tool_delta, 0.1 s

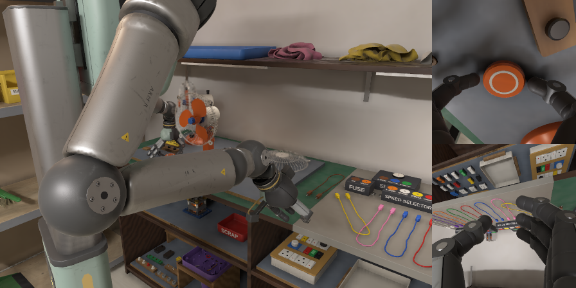R 189 422 720, 53 77 36, -56 0 83, 29, tips 0 -24 145, 23 23 147, 0 22 147, -23 23 147. L -239 567 1542, -4 100 -2, 94 4 33, 55, tips 0 37 133, 23 -102 129, 0 -36 136, -23 -98 133. Base. Camera 1369, -1 31 95, 100 2 0

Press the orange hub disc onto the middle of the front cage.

R500500500500500500501t500500500i500500500m500500500r500500499 L500500501500500500501t500499500i500500501m500501500r500496496 B500500500
